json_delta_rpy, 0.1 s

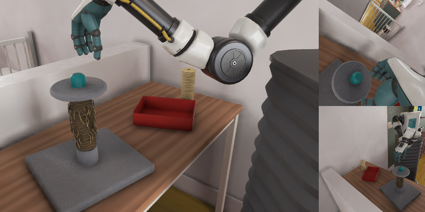R 547 -248 367, -2 4 -100, 60 -80 -4, 54, tips 15 12 124, 21 81 125, 4 81 125, -12 82 122, -27 84 109. Base. Camera 455 419 536, -12 -89 -44, -99 12 1

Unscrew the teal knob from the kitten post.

{"arm": {"position": {"x": 5.3, "y": -0.9, "z": 0.5}, "rotation": {"roll": -0.2, "pitch": 0.2, "yaw": -4.3}}}
